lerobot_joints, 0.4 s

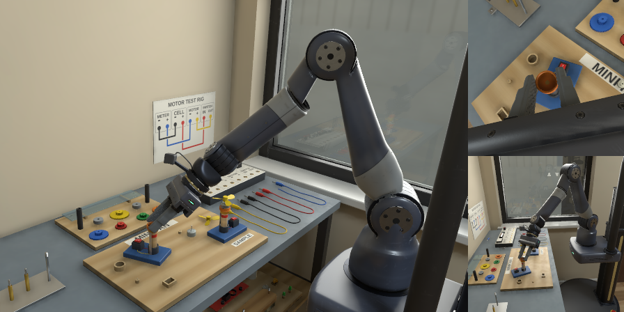R joints -25 34 101 80 23 78, 509 301 108, 40 60 -69, 84 -55 0, 29. Torso joints 463. Base. Camera -148 860 586, 57 -75 -33, -78 -62 6
{"j1.pos": -24.6, "j2.pos": 33.6, "j3.pos": 100.6, "j4.pos": 79.9, "j5.pos": 22.9, "j6.pos": 77.6, "grip.pos": 26, "t1.pos": 463.4, "forward.pos": 0.0, "left.pos": 0.0, "turn_left.pos": 0.0}

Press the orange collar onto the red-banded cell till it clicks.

{"j1.pos": -24.6, "j2.pos": 34.7, "j3.pos": 101.4, "j4.pos": 84.1, "j5.pos": 22.6, "j6.pos": 72.9, "grip.pos": 0, "t1.pos": 463.2, "forward.pos": -0.1, "left.pos": 0.2, "turn_left.pos": 0.0}
